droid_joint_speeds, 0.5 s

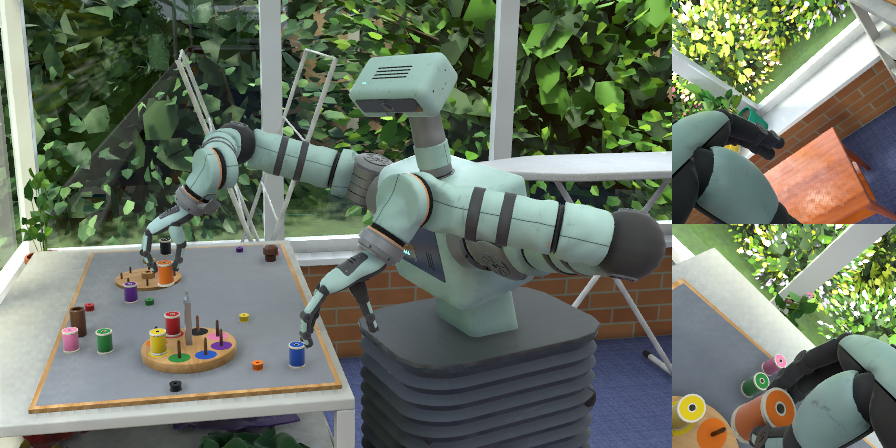R joints 113 55 -79 102 104 -110 128, 591 -114 186, 0 0 -100, 94 -35 0, 22, tips 13 21 104, 20 57 105, 5 55 105. L joints -25 103 59 124 110 -82 66, 452 360 212, 0 0 -100, -100 0 0, 81, tips 13 10 103, 18 -89 104, 3 -90 105. Torso joints 141. Base. Camera 871 1299 634, -39 -89 -25, -92 40 0

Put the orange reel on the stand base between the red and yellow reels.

[-0.27, -0.05, -0.09, -0.08, -0.33, 0.17, 0.06, 0.91, 0.000, 0.000, 0.000, 0.000, 0.000, 0.000, 0.000, 0.000, 0.000, 0.00, 0.00, 0.00, 0.00, 0.00, 0.00, 0.00, 0.00, 0.000, 0.000, 0.000, 0.000, 0.000, 0.000, 0.000, 0.000, 0.000, 0.000, 0.000, 0.000, 0.000]
